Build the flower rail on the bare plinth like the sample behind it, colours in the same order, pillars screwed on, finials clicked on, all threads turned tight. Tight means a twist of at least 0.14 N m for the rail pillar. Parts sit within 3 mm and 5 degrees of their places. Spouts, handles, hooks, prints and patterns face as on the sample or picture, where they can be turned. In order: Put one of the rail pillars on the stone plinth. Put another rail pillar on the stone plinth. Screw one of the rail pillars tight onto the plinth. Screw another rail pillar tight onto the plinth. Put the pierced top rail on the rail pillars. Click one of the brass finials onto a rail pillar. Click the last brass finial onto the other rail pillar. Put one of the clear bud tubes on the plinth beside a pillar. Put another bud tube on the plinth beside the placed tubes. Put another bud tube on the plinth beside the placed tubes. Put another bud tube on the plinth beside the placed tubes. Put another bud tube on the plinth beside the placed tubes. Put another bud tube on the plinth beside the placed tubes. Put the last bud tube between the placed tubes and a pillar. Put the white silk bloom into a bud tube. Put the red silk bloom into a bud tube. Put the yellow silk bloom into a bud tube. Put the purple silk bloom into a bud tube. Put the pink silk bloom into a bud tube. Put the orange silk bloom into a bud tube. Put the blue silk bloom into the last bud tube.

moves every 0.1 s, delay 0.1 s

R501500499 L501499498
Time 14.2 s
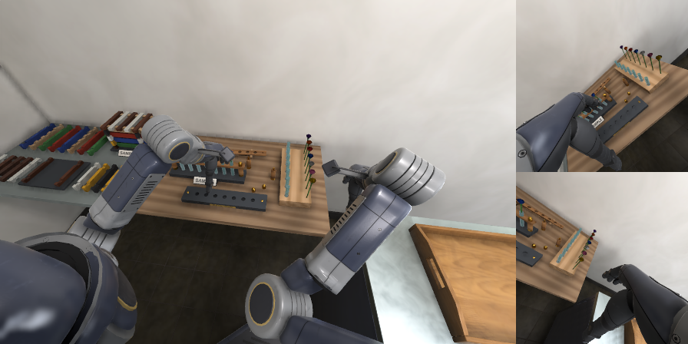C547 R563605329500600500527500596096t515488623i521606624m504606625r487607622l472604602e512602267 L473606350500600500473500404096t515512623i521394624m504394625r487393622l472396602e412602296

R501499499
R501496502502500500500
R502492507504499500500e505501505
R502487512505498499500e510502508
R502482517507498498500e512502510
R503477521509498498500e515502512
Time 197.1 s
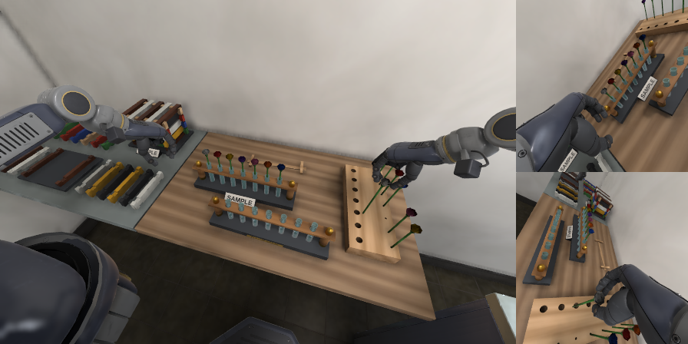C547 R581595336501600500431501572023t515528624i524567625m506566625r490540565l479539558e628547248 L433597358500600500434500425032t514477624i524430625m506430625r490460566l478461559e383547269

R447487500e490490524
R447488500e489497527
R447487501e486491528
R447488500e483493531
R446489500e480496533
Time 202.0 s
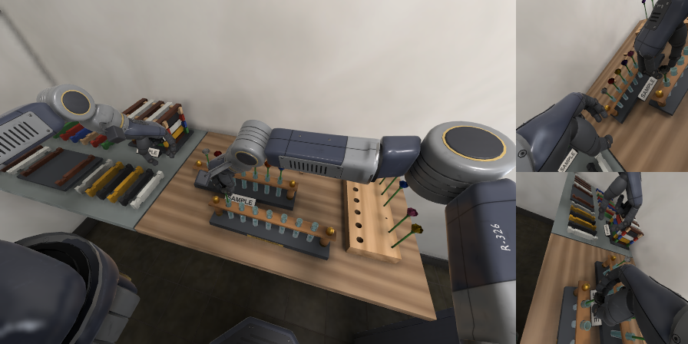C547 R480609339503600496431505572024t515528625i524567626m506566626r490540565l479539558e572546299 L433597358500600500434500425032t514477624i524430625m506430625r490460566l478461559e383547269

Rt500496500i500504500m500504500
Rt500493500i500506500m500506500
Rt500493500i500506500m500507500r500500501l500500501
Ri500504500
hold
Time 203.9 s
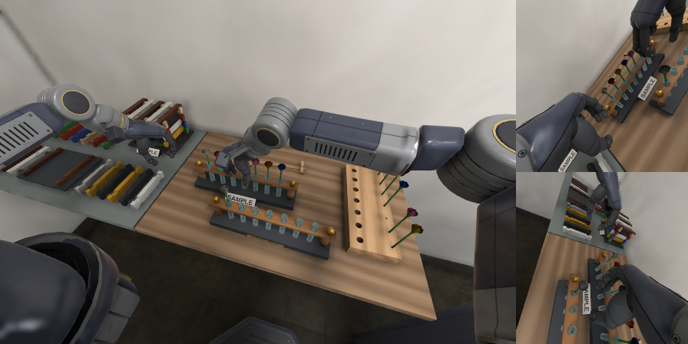C547 R495599341503600496431505572040t515519625i524575626m506574625r490540566l479539559e587542294 L433597358500600500434500424032t514477624i524430625m506430625r490460566l478461559e383547269

R555499506t500501500e540508480
R555499507500500500500e536508479
R556499507501500500500e534508477
R555499506e532510476
R555500506e528513477
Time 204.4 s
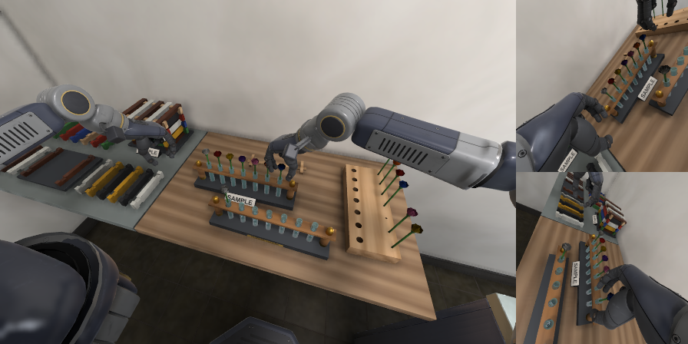C547 R525598346502600498431503572039t515520625i524574626m506574625r490540566l479539559e607547281 L433597358500600500434500424032t514477624i524430625m506430625r490460566l478461559e383547269

R555499507500500501500e524511477
R556500506e521511478
R556499506e519512478
R555500506501500500500e515510481
R555500506e513511482
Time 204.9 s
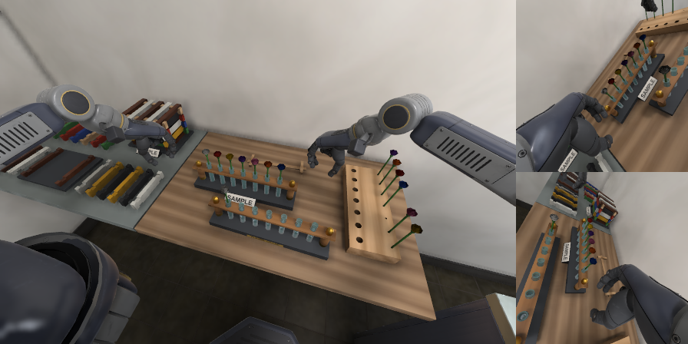C547 R555599350501600498430502572039t515520625i524574626m506574625r490540566l479539559e619553269 L433597358500600500434500424032t514477624i524430625m506430625r490460566l478461559e383547269

R555500506e509511487
R555501506500500500500e507509488
R555501507501500500500e505508492
R555501507e503505496
R555501506
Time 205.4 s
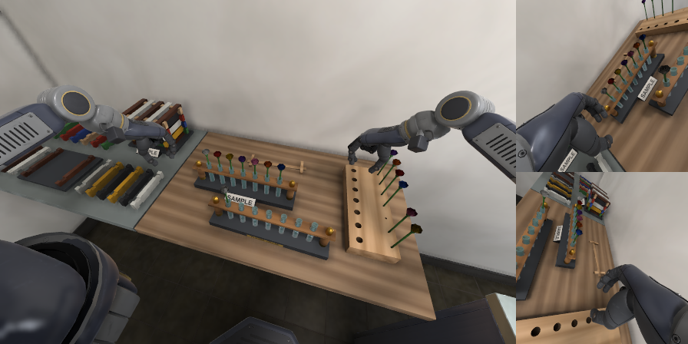C547 R585599354501600499431501572039t515520625i524574626m506574625r490540566l479539559e623557263 L433597358500600500434500425032t514477624i524430625m506430625r490460566l478461559e383547269

R554502506500500500500
R549503506
R543504505500500500500
R533503504e493498509
R522503502e494498508
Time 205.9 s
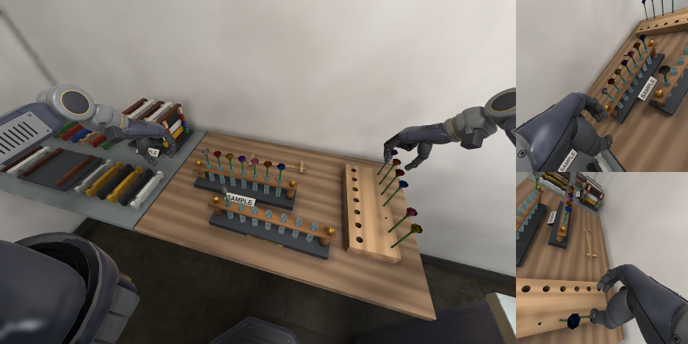C547 R611601358500600499431500572039t515520625i524574626m506574625r490540566l479539559e620559267 L433596358500600500434500424032t514477624i524430625m506430625r490460566l478461559e383547269

R511501500e496499505
R503500499e498499502
hold
hold
hold
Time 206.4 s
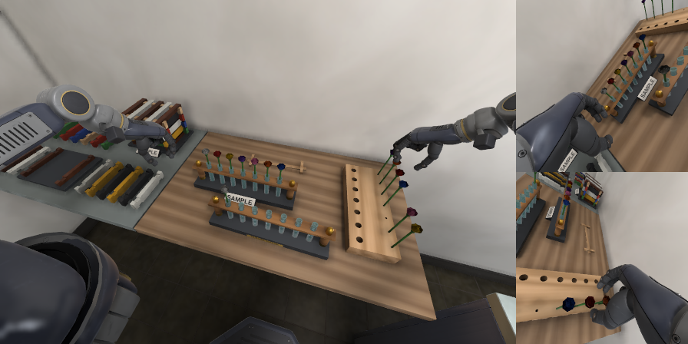C547 R615601359500600499431501572039t515520625i524574626m506574625r490540566l479539559e620558268 L433596358500600500434500425032t514477624i524430625m506430625r490460566l478461559e383547269

hold
R500504499501500500500
R500509500
R500513500
R500515500500500501500
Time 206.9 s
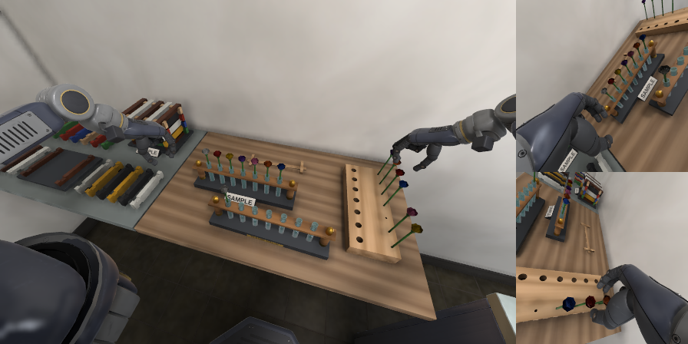C547 R615604359500600500431500572039t515520625i524574626m506574625r490540566l479539559e620560268 L433596358500600500434500424032t514477624i524430625m506430625r490460566l478461559e383547269

R500516499
R500515499t500505500i500495500m500496500
R500510498i500494500m500495500
R500506498t500505500i500494500m500495500
Rt500505500i500494500m500495500
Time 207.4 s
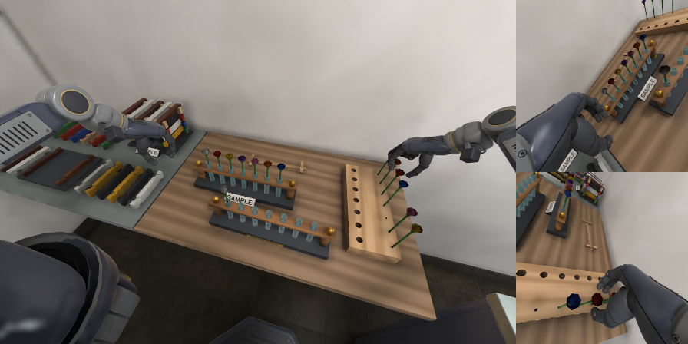C547 R615611359499600500430500572032t515523625i524570626m506571625r490540566l479539559e619564268 L433596358500600500434500424032t514477624i524430625m506430625r490460566l478461559e383547269

R500501499t500505500i500494500m500495500
R500500499t500505500i500494500m500495500
Rt500502499i500498499m500500499
Ri500500499m500500499
Rr500500499l500500499
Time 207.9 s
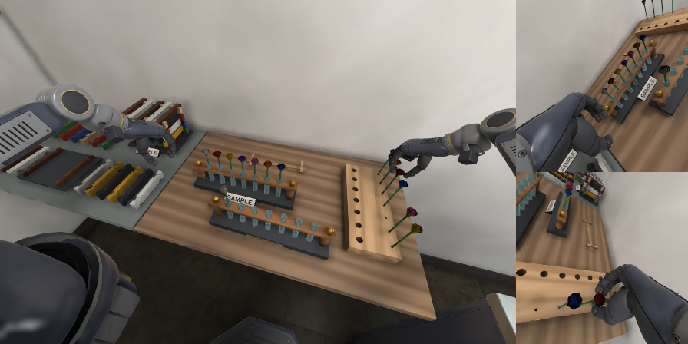C547 R615612359499600500431500572023t515527625i524564626m506566625r490540566l479539559e619565268 L433596358500600500434500425032t514477624i524430625m506430625r490460566l478461559e383547269

R500497499
R500489499
R499479499
R497475498e500486500
R493476497e501487498
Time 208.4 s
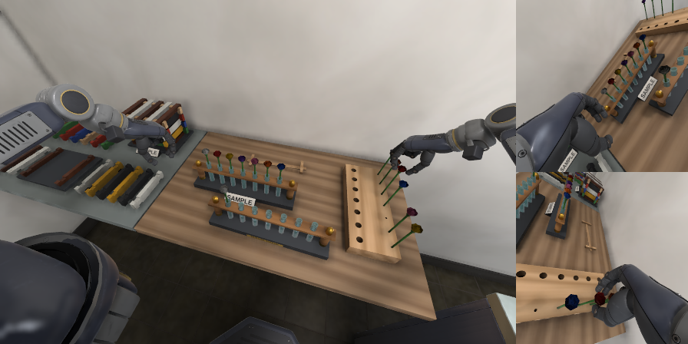C547 R615606359499600500431499572023t515528624i524564625m506567625r490540565l479539558e619561268 L433596358500600500434500424032t514477624i524430625m506430625r490460566l478461559e382547269

R482480495500502500500e505491492
R469486493500503500500e508494486
R458487491500505500500
R451487490500506500500
R448487489501507500500
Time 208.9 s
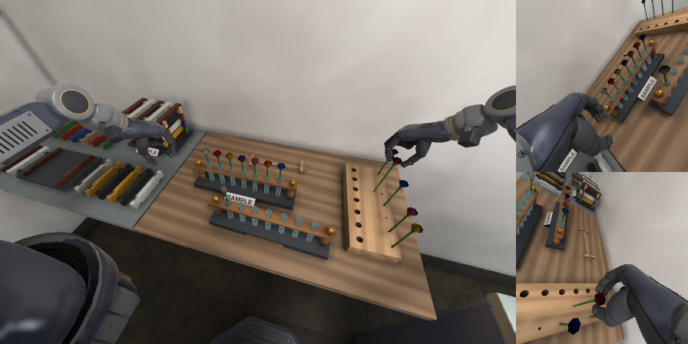C547 R600597356500600500435500576023t515528624i524564625m506567625r490540565l479539558e623556261 L433596358500600500434500425032t514477624i524430625m506430625r490460566l478461559e383547269

R448489489500508500500e502486495
R448489489500509501500e499480500
R448489489500510501500e497478502
R448490489500510501500e493478508
R448489489500510500500e489474512
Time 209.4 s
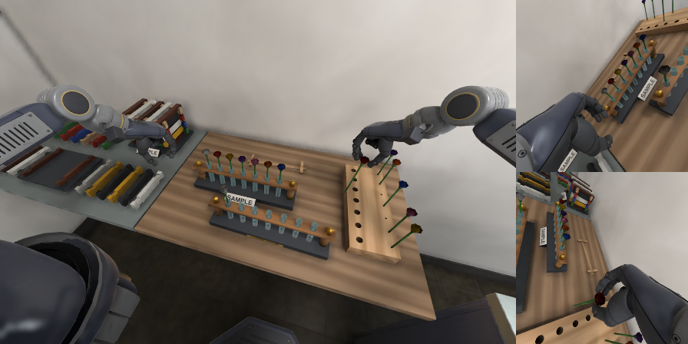C547 R571592351500600500448500586023t515528624i524564625m506567625r490540565l479539558e623546261 L433597358500600500434500425032t514477624i524430625m506430625r490460566l478461559e383547269

R448490489500511500500
R447490489500511501500e483485521
R448490489500511501500e479488525
R448490489500511501500e474484527
R448490489500510500500e471491530
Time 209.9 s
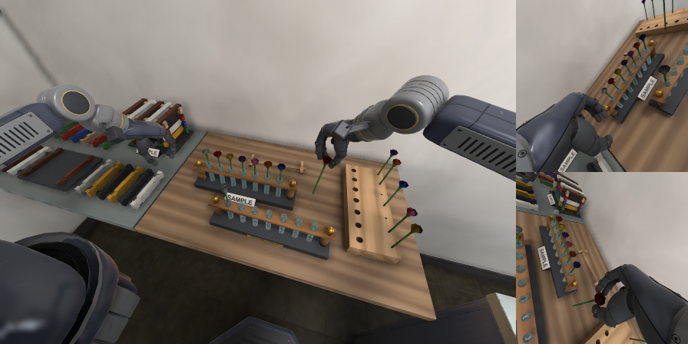C547 R543586345500600500466500594023t515528624i524564625m506567625r490540565l479539558e612535273 L433597358500600500434500425032t514477624i524430625m506430625r490460566l478461559e383547269

R448491488500510500500e466493531
R448491489500510501500e462497532
R449491489500509501500e458500532
R449492489500508500500e454496528
R449493490500508500500e451498525
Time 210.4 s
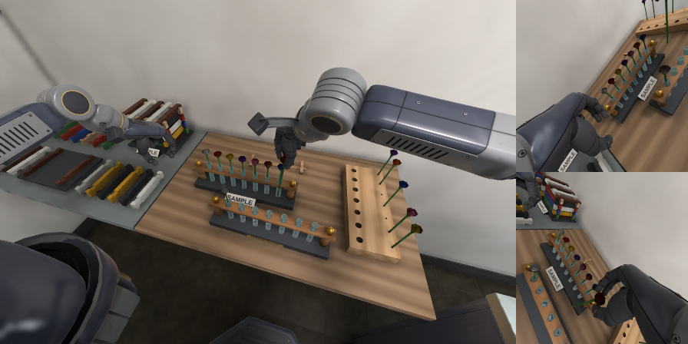C547 R514582340500600500483500599023t515528624i524564625m506567625r490540565l479539558e591533289 L433597358500600500434500424032t514477624i524430625m506430625r490460566l478461559e383547269

R453494491500506500500e453506522
R459496491500505501500
R470499493
R480501495500502500500
R491501497
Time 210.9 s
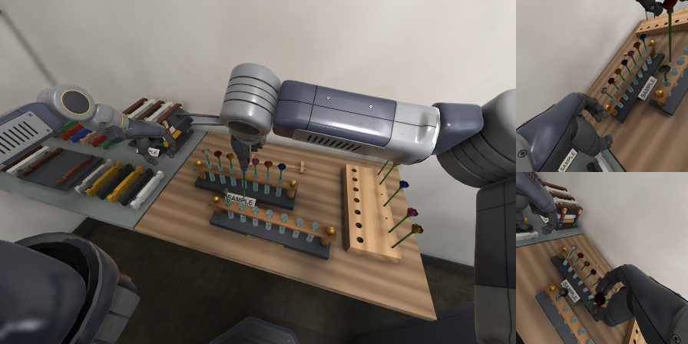C547 R492580336500600500492500600023t515528624i524564625m506567625r490540565l479539558e572534297 L433596358500600500434500424032t514477624i524430625m506430625r490460566l478461559e383547269

R497500498
hold
R501500498
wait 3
R501501498499500498500
R500503497499500496500
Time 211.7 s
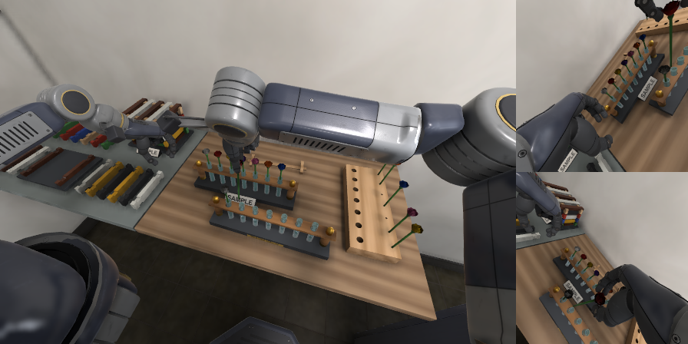C547 R491580336500600500493500600023t515528624i524564625m506567625r490540565l479539558e570534297 L433596358500600500434500424032t514477624i524430625m506430625r490460566l478461559e383547269

R500505497499500497500
R500507497499500498500
R500507498
R501507498
R501509499
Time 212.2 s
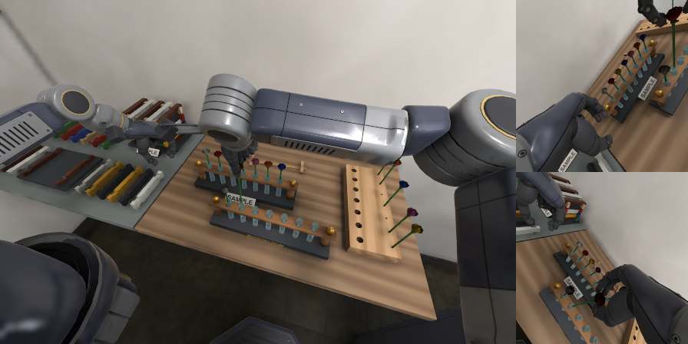C547 R490584335505600498493503600023t515528624i524564625m506567625r490540565l479539558e568535298 L433596358500600500434500424032t514477624i524430625m506430625r490460566l478461559e383547269

R501513499e499502501
R500519499e499506502
R501524499500500500500e500511503
R501528500499500500500
R501529501499500500500
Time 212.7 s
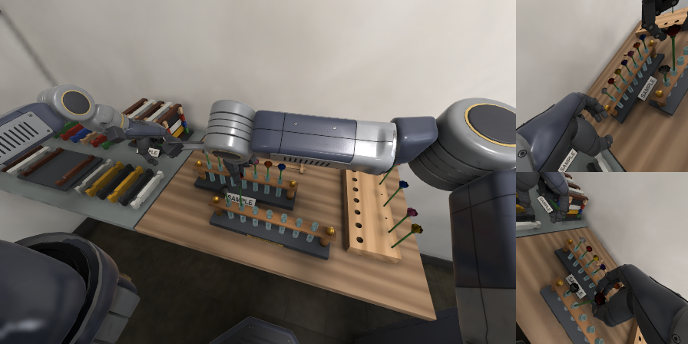C547 R490593335505600498493503600023t515528624i524564625m506567625r490540565l479539558e569538299 L433597358500600500434500425032t514477624i524430625m506430625r490460566l478461559e383547269

R501529500499500500500
R501525500499500500500
R500518500499500500500e497509502
R501512499e498504501
R501507499
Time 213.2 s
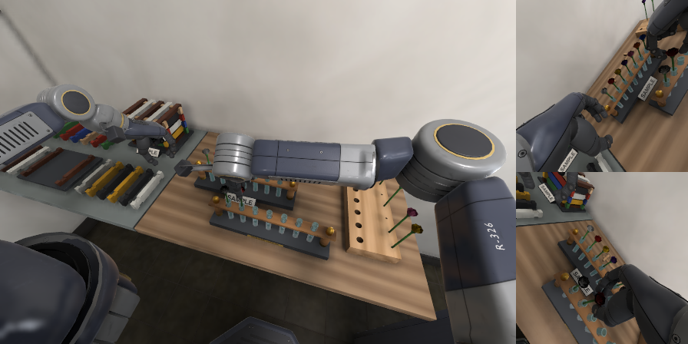C547 R490608336505600495493505600023t515528624i524564625m506567625r490540565l479539558e568546300 L433597358500600500434500424032t514477624i524430625m506430625r490460566l478461559e383547269

R501504499
hold
R501500499
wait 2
Rt500501500
Rt500499500
Rt500498500i500502500m500502500
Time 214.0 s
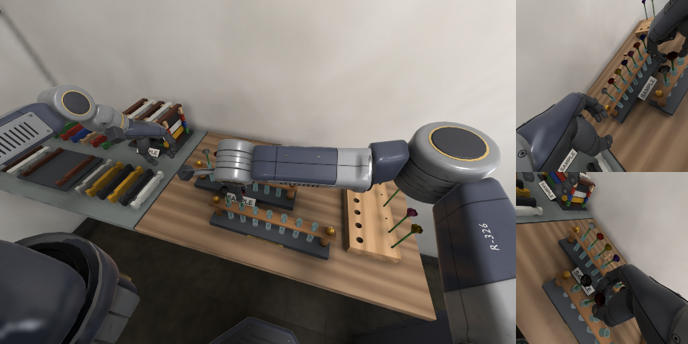C547 R490610336505600495493505600023t515527624i524564625m506567625r490540565l479539558e568547300 L433597358500600500434500425032t514477624i524430625m506430625r490460566l478461559e383547269

Rt500497500i500503500m500503500
Rt500496500i500505500m500505500
Rt500494500i500508500m500506500r500500501l500500501
Rt500495500i500507500
hold
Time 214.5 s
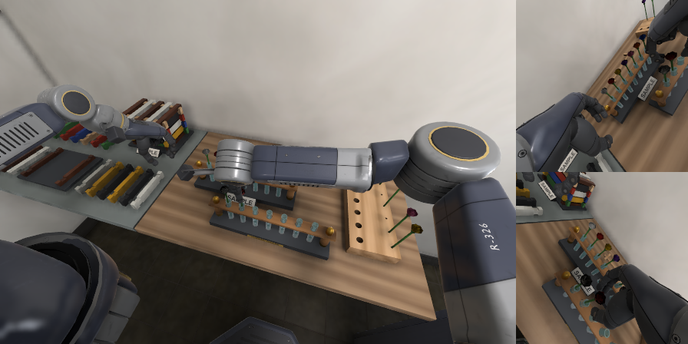C547 R490610336505600495493505600037t515521624i524573625m506573625r490540566l478539559e568547300 L433597358500600500434500425032t514477624i524430625m506430625r490460566l478461559e383547269

Rt500498500m500501500
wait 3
R501499499
R501498499
R501492499
R501483499
R503479498
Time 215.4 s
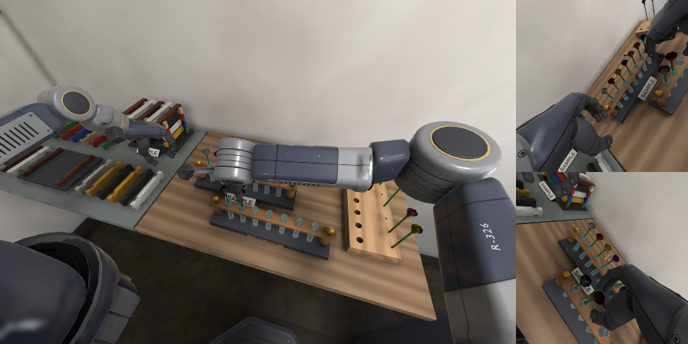C547 R491608336505600495493505600040t515519624i524574625m506574625r490540566l478539559e568547300 L433597358500600500434500425032t514477624i524430625m506430625r490460566l478461559e383547269

R508480496500499500500
R518485493500497500500e520489494
R530491490500496501500e531492491
R541496487500495501500t500501500i500499500e545496486
R548498486500494501500e550500481
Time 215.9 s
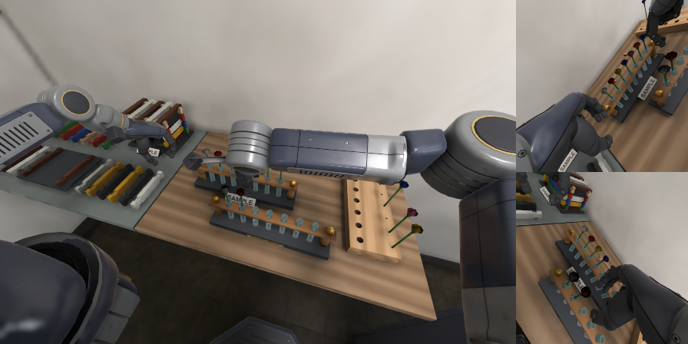C547 R500599333505600495489505599040t515519624i524574625m506574625r490540566l478539559e583541296 L433597358500600500434500425032t514477624i524430625m506430625r490460566l478461559e383547269

R551499486500492500500e553502475
R551499487500491500500e554505469
R551500487501490501500e552506462
R551500487501489501500e552508455
R552500488500489501500e546510451
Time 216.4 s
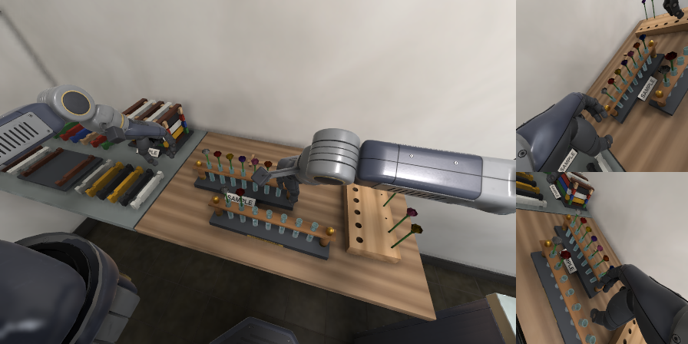C547 R525599327504600497475504597039t515520624i524573625m506574625r490540566l478539559e606543282 L433597358500600500434500424032t514477624i524430625m506430625r490460566l478461559e383547269

R552500488500489501500e541513447
R552500488500489501500e535514444
R552500488500489501500e528517444
R553500489500489501500e522520445
R553500489501489501500e515520448
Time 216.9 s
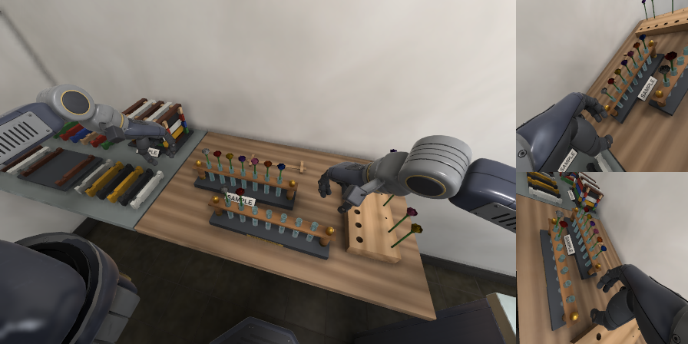C547 R555599321502600499453502588039t515520624i524573625m506574625r490540566l478539559e629552246 L433596358500600500434500424032t514477624i524430625m506430625r490460566l478461559e383547269

R552500489501489500500
R552500489500490500500
R552500488499490500500
R551501488500491500500e500515472
R548501488500492500500e499511478
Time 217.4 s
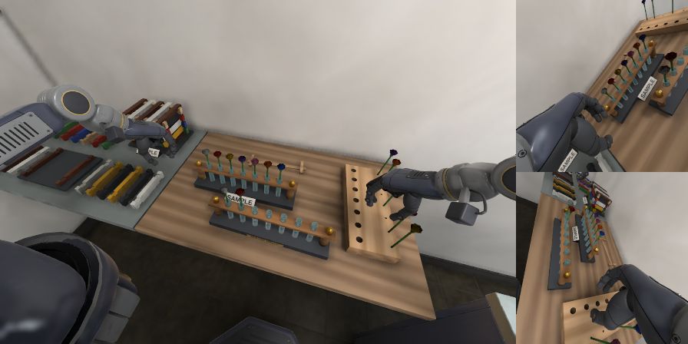C547 R581599316501600500439501579039t515520624i524573625m506574625r490540566l478539559e632562228 L433597358500600500434500425032t514477624i524430625m506430625r490460566l478461559e383547269

R543501489500494500500e498510486
R534503491500496500500e498506491
R524505493500497500500e499504494
R514504495
hold
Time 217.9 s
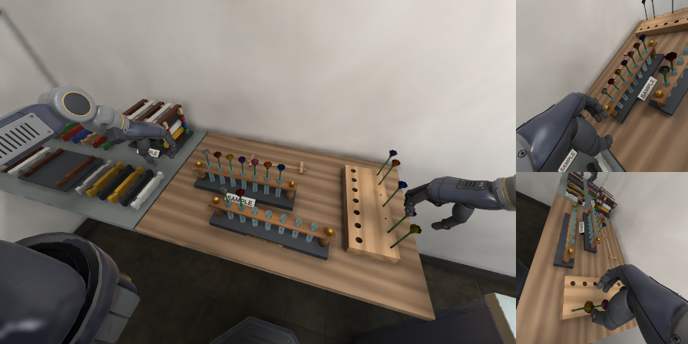C547 R602601311499600500431499572039t515520624i524573625m506574625r490540566l478539559e631567219 L433597358500600500434500425032t514477624i524430625m506430625r490460566l478461559e383547269

hold
hold
hold
hold
R500504499500499500500
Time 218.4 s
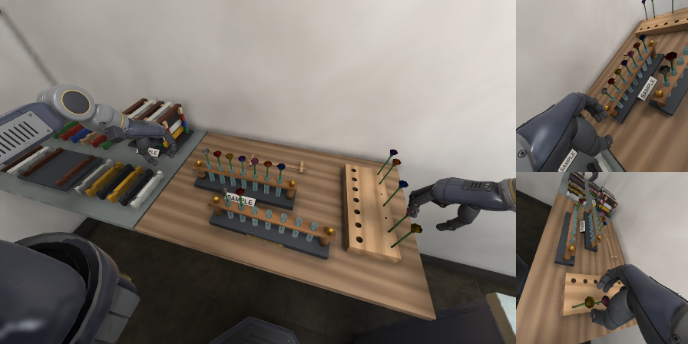C547 R603601310500600500431500572039t515520624i524573625m506574625r490540566l478539559e631567219 L433596358500600500434500424032t514477624i524430625m506430625r490460566l478461559e383547269

R500509500
R499514500
R499516499
R500516499
R500515499t500504500i500497500m500497500
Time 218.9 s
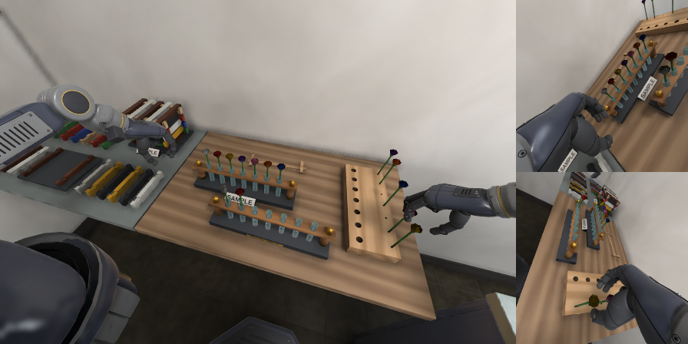C547 R602608311500600500430500572039t515520624i524573625m506574625r490540566l478539559e630570219 L433596358500600500434500424032t514477624i524430625m506430625r490460566l478461559e383547269

R500511499i500496500m500496500e499503500
R500506499t500504500i500496500m500496500
Rt500504500i500496500m500496500
R500501499i500496500m500496500
Rt500503500i500496500m500496500
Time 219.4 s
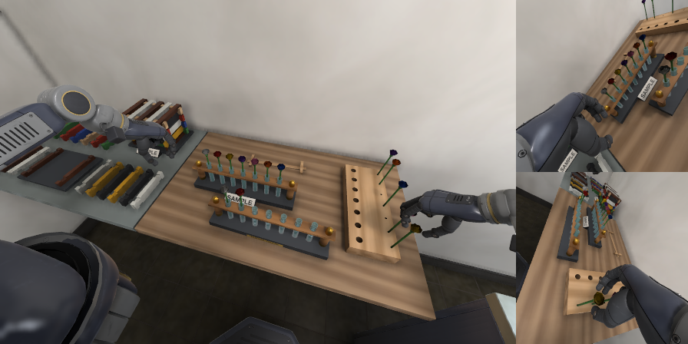C547 R603612311500600500430500572027t515526624i524567625m506568625r490540566l478539559e630573219 L433597358500600500434500425032t514477624i524430625m506430625r490460566l478461559e383547269

Rt500503500i500496500m500496500
Rt500504500i500496500m500496500
Rt500499500i500495500m500501500
R500497499t500501500i499500500m499500500
R500488499r500500499
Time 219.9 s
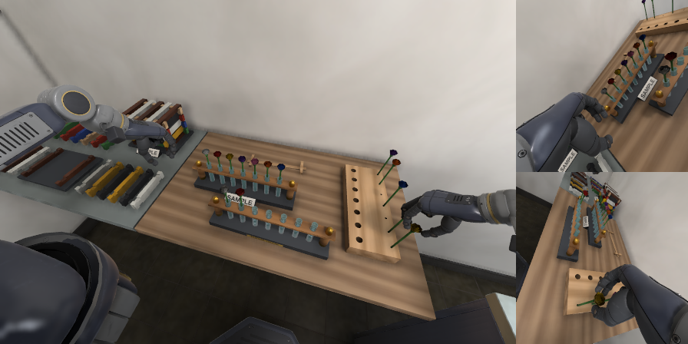C547 R603612311500600500430500572024t515526625i524563626m506566625r490540566l478539559e630573219 L433597358500600500434500425032t514477624i524430625m506430625r490460566l478461559e383547269

R499479499m500499500l501500499
R497474500t500503500i500499500
R493473502500501500500e503484508
R482477507500503500500m500499500e503483512
R471481512500504500500t500502499e503482517
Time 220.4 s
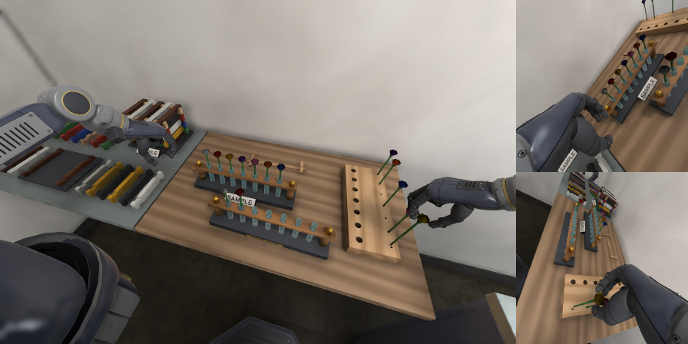C547 R600601312500600500431500573023t515527625i524564626m506566625r491540565l479539558e631568220 L433597358500600500434500424032t514477624i524430625m506430625r490460566l478461559e383547269

R461482515500506500500e502481523
R454481516500508500500e501477527
R451482516501510500500e499473529
R450483514501511500500
R449483513500512501500
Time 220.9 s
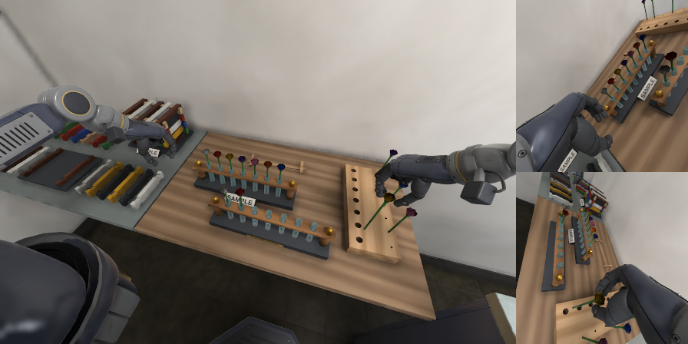C547 R574590321501600500444501583023t515527624i524564626m506566626r491540565l479539558e631552236 L433596358500600500434500425032t514477624i524430625m506430625r490460566l478461559e383547269

R448485513500513501500e489475542
R448486512500513500500e486490549
R448487511501513500500e480494553
R448488510501514501500e474483550
R448488509500513501500e467473547
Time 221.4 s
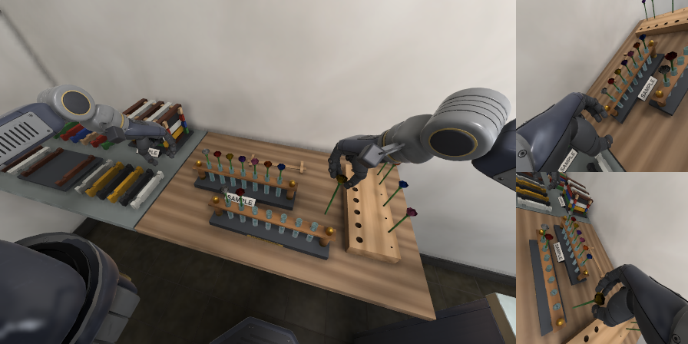C547 R546583328501600500465500594023t515527624i524564626m506566626r491540565l479539558e622543262 L433597358500600500434500424032t514477624i524430625m506430625r490460566l478461559e383547269

R447490508500512501500e461474545
R446492507500512500500
R446494505500511500500e451493545
R447496504501510501500e450499540
R451499502501508501500e452497531
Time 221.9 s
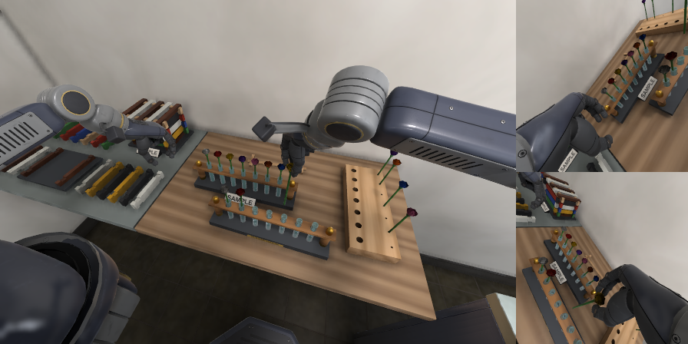C547 R517579332500600500486500599023t515527624i524564626m506566626r491540565l479539558e597534286 L433597358500600500434500424032t514477624i524430625m506430625r490460566l478461559e383547269

R458501499500506500500e456494522
R468502497500504500500
R478503497501503500500
R490502498
R498501499500500501500
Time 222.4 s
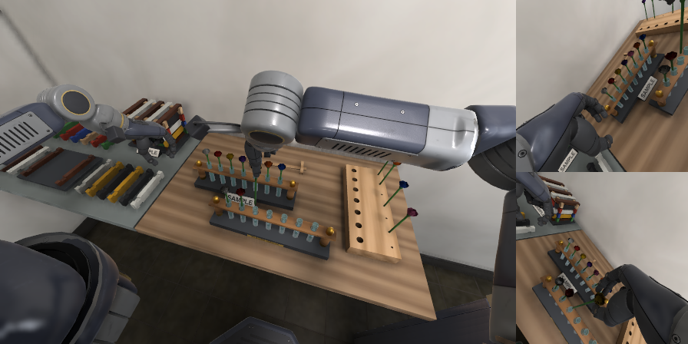C547 R501580332501600500493500600023t515527624i524564626m506566626r491540565l479539558e581532293 L433597358500600500434500424032t514477624i524430625m506430625r490460566l478461559e383547269

hold
hold
R501499498
hold
hold
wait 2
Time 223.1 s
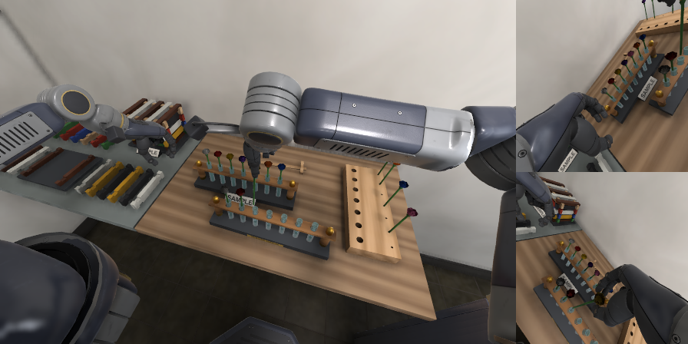C547 R501580332500600500493500600023t515527624i524564626m506566626r491540565l479539558e581533293 L433597358500600500434500424032t514477624i524430625m506430625r490460566l478461559e383547269

hold
R500501498501500498500
R499503497501500497500
R499505497
R500507498501500498500
R501507498
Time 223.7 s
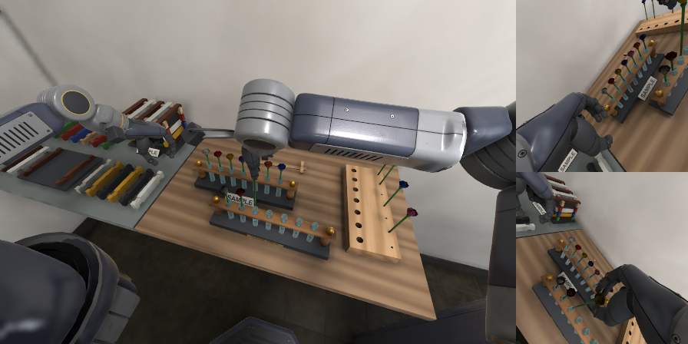C547 R501583332504600501493499600023t515527624i524564626m506566626r491540565l479539558e580533294 L433597358500600500434500424032t514477624i524430625m506430625r490460566l478461559e383547269

R501507498500500500500
R501509499
R501513499e501503501
R501519499
R501524499
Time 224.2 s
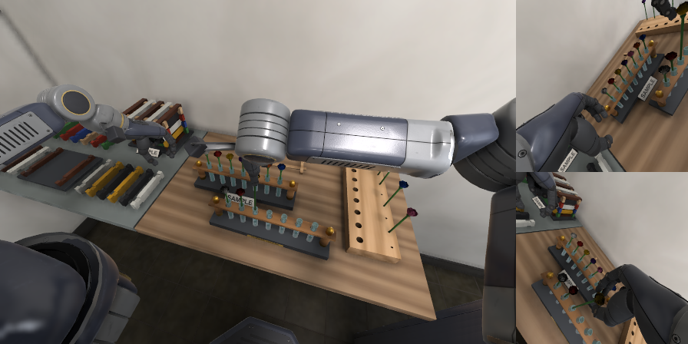C547 R501590332504600501493499600023t515527624i524564626m506566626r491540565l479539558e580535295 L433597358500600500434500425032t514477624i524430625m506430625r490460566l478461559e383547269

R501528499499500501500
R502530500
R502528500499500501500e501514503
R502525500499500501500e501511502
R502519500
